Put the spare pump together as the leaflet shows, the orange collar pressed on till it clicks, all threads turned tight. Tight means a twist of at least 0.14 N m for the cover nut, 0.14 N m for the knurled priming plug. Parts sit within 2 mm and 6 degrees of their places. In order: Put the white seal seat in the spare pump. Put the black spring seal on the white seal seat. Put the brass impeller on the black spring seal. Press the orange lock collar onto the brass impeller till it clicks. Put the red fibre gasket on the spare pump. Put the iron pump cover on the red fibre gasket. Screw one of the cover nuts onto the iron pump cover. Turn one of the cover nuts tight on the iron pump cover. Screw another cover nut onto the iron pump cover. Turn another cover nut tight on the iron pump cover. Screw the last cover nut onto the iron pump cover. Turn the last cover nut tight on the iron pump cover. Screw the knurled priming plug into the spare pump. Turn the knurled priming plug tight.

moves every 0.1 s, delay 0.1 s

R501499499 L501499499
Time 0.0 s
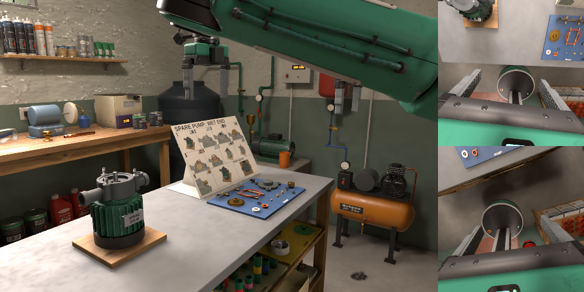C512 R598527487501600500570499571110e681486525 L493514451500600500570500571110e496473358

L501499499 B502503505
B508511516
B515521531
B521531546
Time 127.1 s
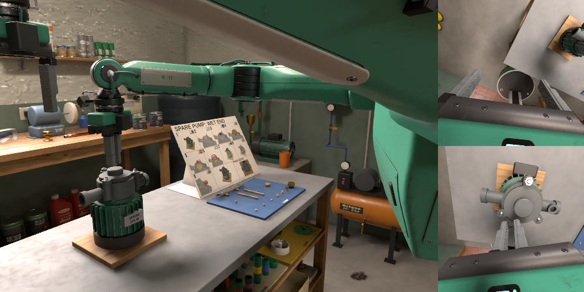C512 R432554436500600500522499598012e518504470 L427515361500600500534500594110e469471278

R494504496500484501500
R497504497500488501500
R498505497500492500500
R499503499
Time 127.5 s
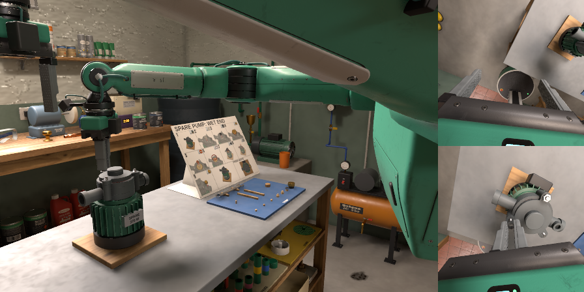C512 R429556434500600500501500600012e516505467 L427514362500600500534500594110e469471278

hold
hold
hold
hold
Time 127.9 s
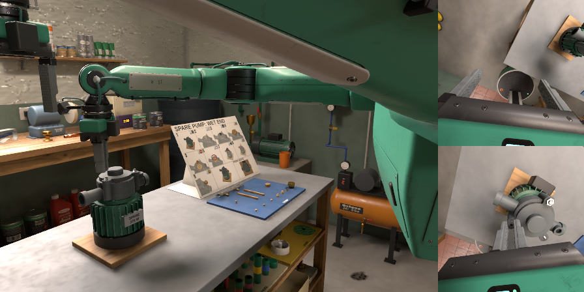C512 R429557434500600500499500600012e516505467 L427514362500600500534500594110e469471278

hold
R503499501
hold
hold
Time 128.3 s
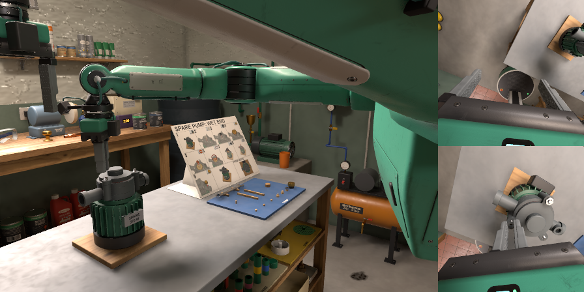C512 R429557435500600500499500600012e517505467 L427514362500600500534500594110e469471278

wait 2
R502500500
R503502500
R505503500
R505503499
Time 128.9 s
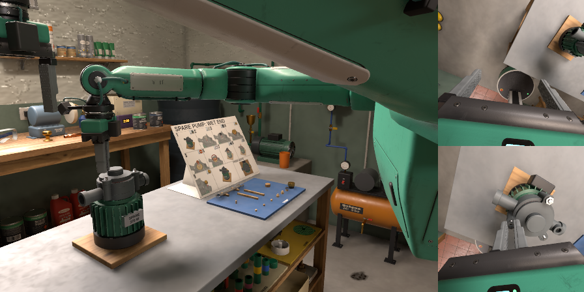C512 R430558434500600500499500600012e517506468 L427514362500600500534500594110e469471278

R504504499
R503505500
R502505500
R501504500
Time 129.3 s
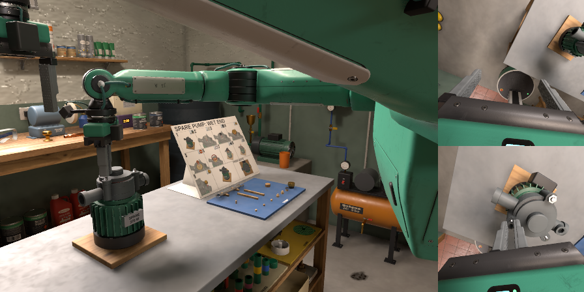C512 R431560434500600500499500600012e517507469 L427514362500600500534500594110e469471278

R501502500
hold
hold
R501501500500522500500
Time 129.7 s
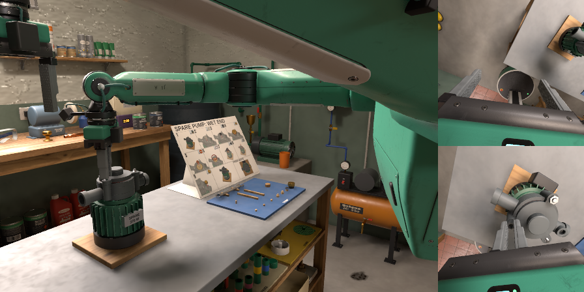C512 R431561434500600500499500600012e517507469 L427514362500600500534500594110e469471278

R501501500500544500500
R501501500500552500500
R501501500499552500500
R501501500499553500500
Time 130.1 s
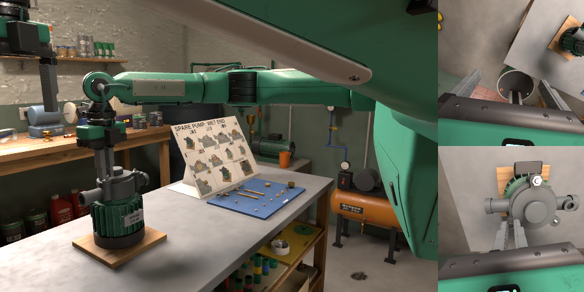C512 R431561434500600501565499576012e517507468 L427514362500600500534500594110e469471278

R501501500499552500500
R501501500499553500500
R501501500499554500500
R501501500500553500500
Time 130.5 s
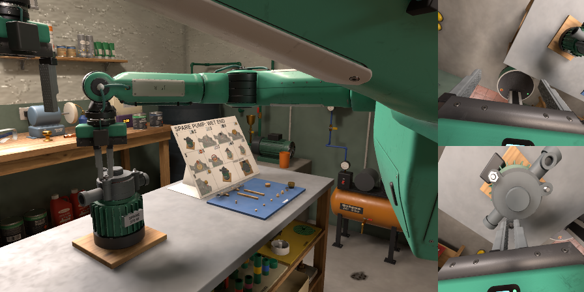C512 R431561434500600501600500507012e517508468 L427514362500600500534500594110e469471278

R501501500500552500500
R501501500499553501500
R501501500499553501500
R501501500500553500500
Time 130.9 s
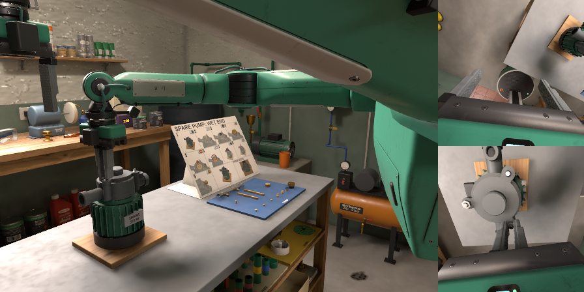C512 R431561434500600500575500434012e517508469 L427514362500600500534500594110e469471278

R501501500500553500500
R501500500499553500500
R501500500499552500500
R501500500500553500500
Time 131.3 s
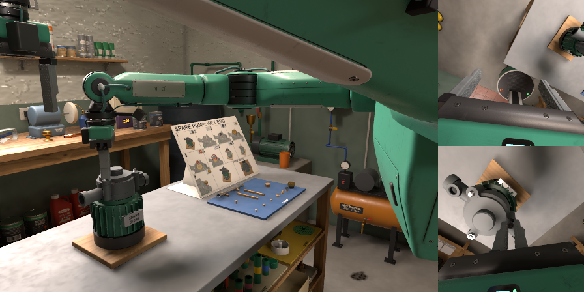C512 R431561434500600501497501400012e517509468 L427514362500600500534500594110e469471278

R501500500500553500500
R501500500499553500500
R501500501499552500500
R501500501500553500500
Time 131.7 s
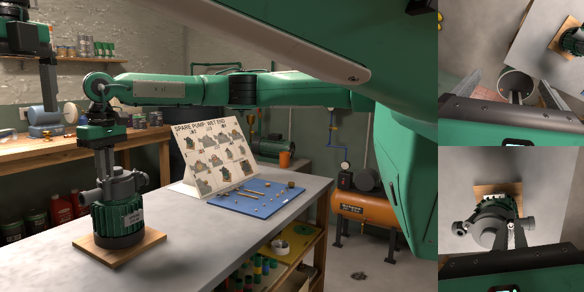C512 R431561434500600501433500426012e517510468 L427514361500600500534500594110e469471278

R501500501500553500500
R501500501499553500500
R501500501499552500500
R501500501500553500500
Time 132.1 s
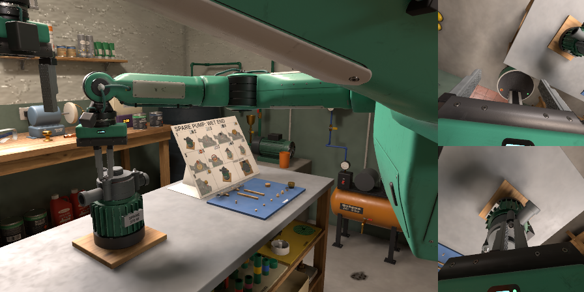C512 R431561434500600500400500496012e517510468 L427514361500600500534500594110e469471278

R501500501500552500500
R501500501499552500500
R501500501500548500500e497499496
R501500501500531500500
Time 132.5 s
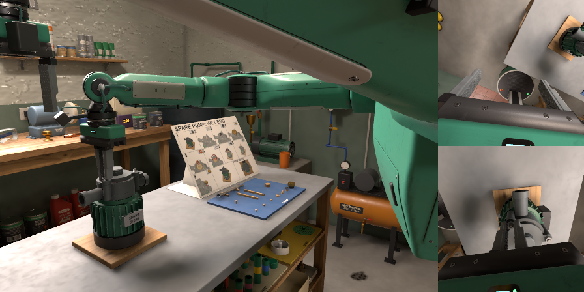C512 R431561434500600501429499571012e517510468 L427514361500600500534500594110e469471278

hold
hold
hold
R501500501500498500510
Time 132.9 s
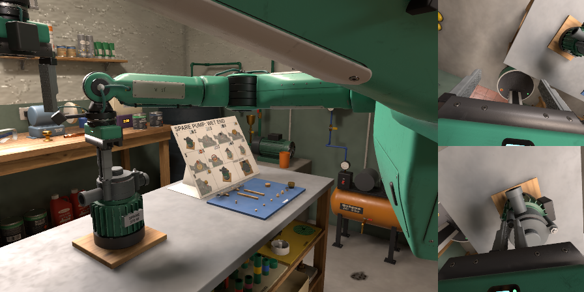C512 R431561434500600501432500574012e517510468 L427514361500600500534500594110e469471278

R501500501500493500509
R502500500500476500500
R502499499500460501500
R502498499500451501500
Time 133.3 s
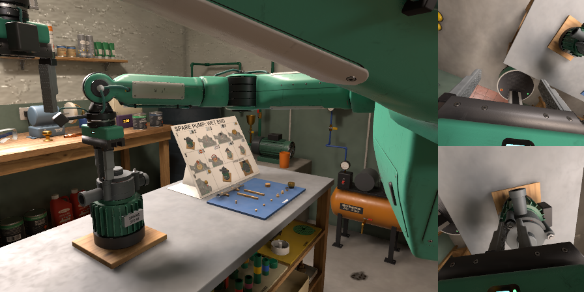C512 R430561434500600500412500547021e517510469 L427515362501600500534500594110e469471278

R502498500501448500500
R501499500501447500500
R501499500500447501500
R501498500500448501500
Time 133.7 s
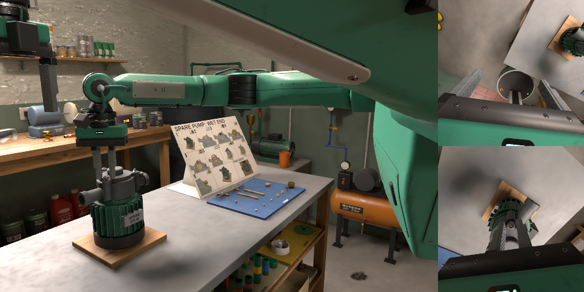C512 R430561434500600501405500470021e517509469 L427514362500600500534500594110e469471278

R501498501500447500500
R502499500500447500500
R502499500501447501500
R501499500501446501500
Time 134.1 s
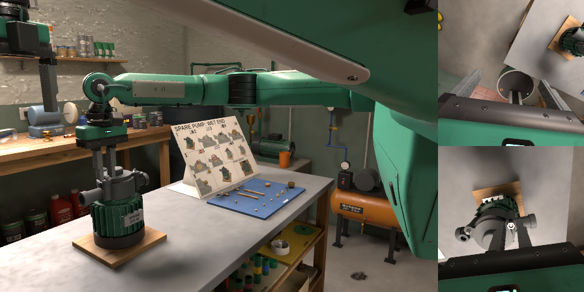C512 R431561434500600501455501411021e517509469 L427514362500600500534500594110e469471278

R501499500500446500500
R502499500500447500500
R502499500500448501500
R502499500500448501500
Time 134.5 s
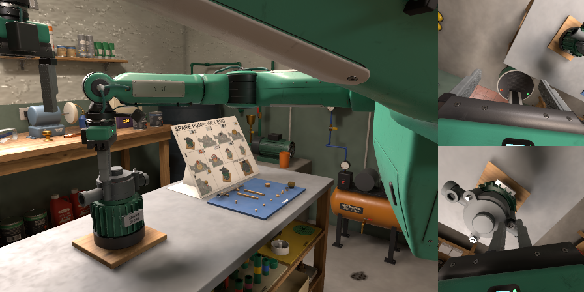C512 R430561434500600500534501406021e517508469 L427514362500600500534500594110e469471278

R502499500500447500500
R501499500501447500500
R501499500501447500500
R501499500500447500500
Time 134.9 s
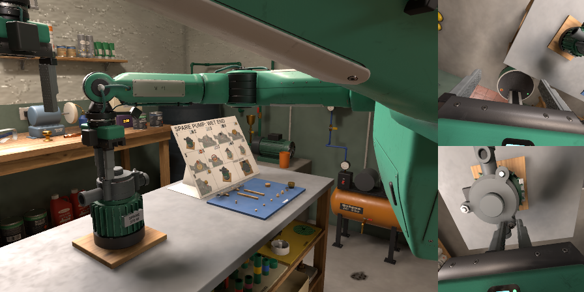C512 R430561434500600501592500460021e517508468 L427514362500600500534500594110e469471278

R502499501500447500500
R502499501500447501500
R502499500500447501500
R501499500501448500500
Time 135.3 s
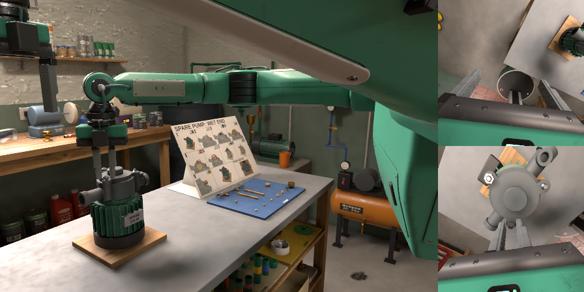C512 R431561434500600500592500538021e518507469 L427514362500600500534500594110e469471278

R501499500501448500500
R501499500500447500500
R502499500500450500500
R502499500500469501500
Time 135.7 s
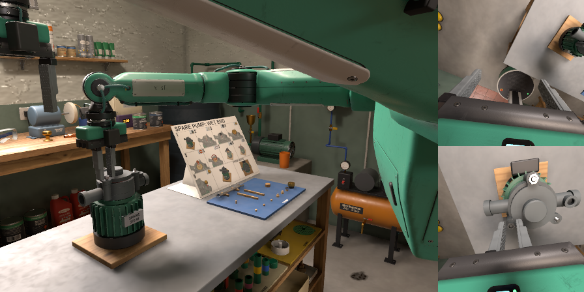C512 R431561434500600501539499592021e517507469 L427514362500600500534500594110e469471278

R501499500500489501479
R501499500500500500500
R501499500500507500500
R502499500500524500500
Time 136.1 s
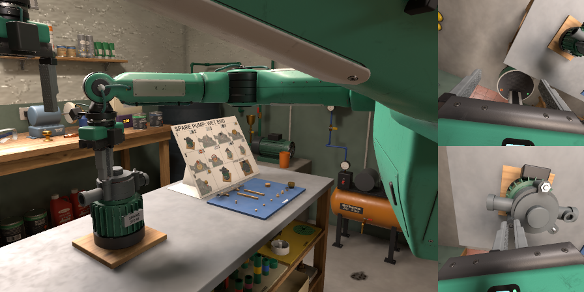C512 R430561434500600500534500594012e517507469 L427514362500600500534500594110e469471278

R502499500500541500500
R502499500499549499500
R502499500499552500500
R501499500499553500500
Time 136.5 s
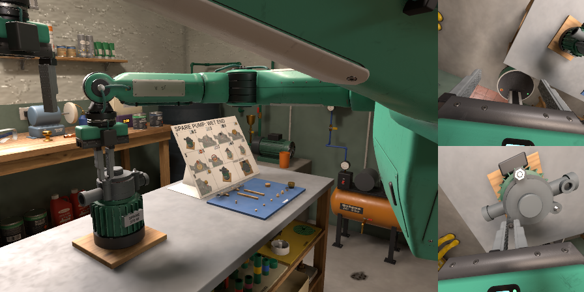C512 R431561434500600501586500551012e517507469 L427514362500600500534500594110e469471278

R501499500499553500500
R501499500499553500500
R501499500499553500500
R501499500500553500500
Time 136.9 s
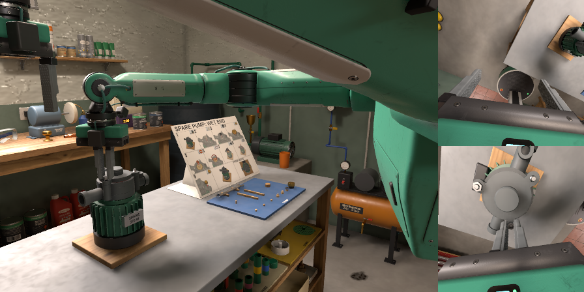C512 R431561434500600500596500473012e517508469 L427514362500600500534500594110e469471278

R501499500500553500500
R501499500499554500500
R501499500499553500500
R501499500500553500500
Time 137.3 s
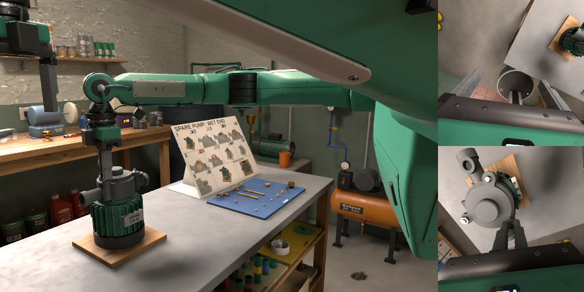C512 R431561434500600501547501412012e517508469 L427514362500600500534500594110e469471278

R501499500500553500500
R501499500499554500500
R501499500499553500500
R501499500499553500500
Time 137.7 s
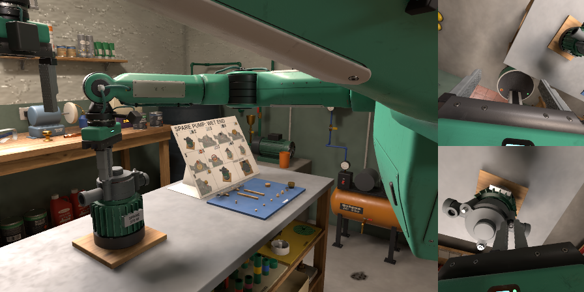C512 R431561434500600501469501405012e517509468 L427514362500600500534500594110e469471278

R501499500499552500500
R501499501500553500500
R501499501500554500500
R501499501499553500500
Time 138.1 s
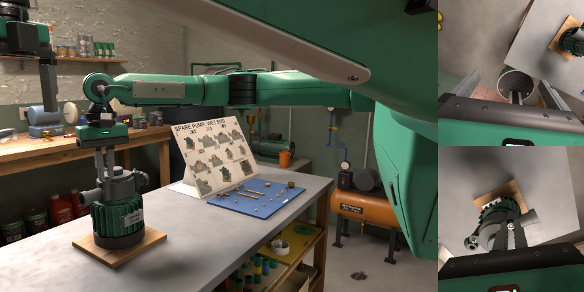C512 R431561434500600501410500456012e517509468 L427514361500600500534500594110e469471278

R501499501499553500500
R501499501500554500500
R501499501500554500500
R501499501499553500500
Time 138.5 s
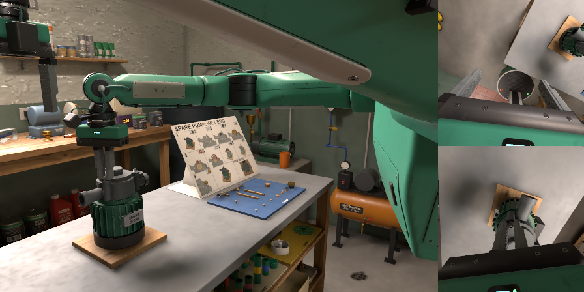C512 R431561434500600501410500544012e517510468 L427514361500600500534500594110e469471278

R501499501499549500500
R501499501500531500500
hold
hold
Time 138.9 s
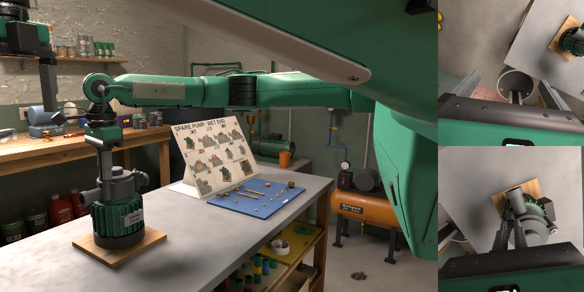C512 R431561434500600501433499574012e517510468 L427514362500600500534500594110e469471278

R501499501500500500500
R501499501500500500510
R501499501500498500509
R502499500500492500500
